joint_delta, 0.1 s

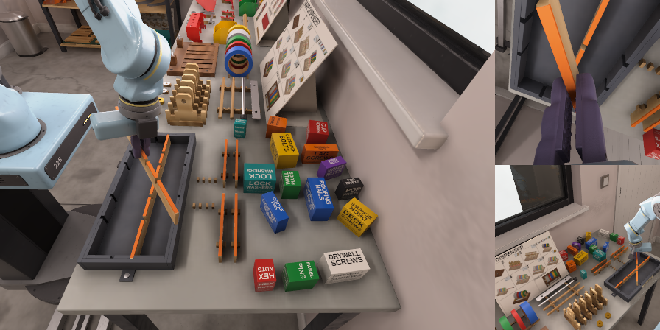R joints -11 30 -33 119 -3 49 17, 446 -129 144, -16 -12 -98, 82 53 -19, 5. Torso joints 517. Base. Camera 630 -509 510, 5 69 -73, 100 -2 6

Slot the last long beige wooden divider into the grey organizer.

R485510459506532545606495
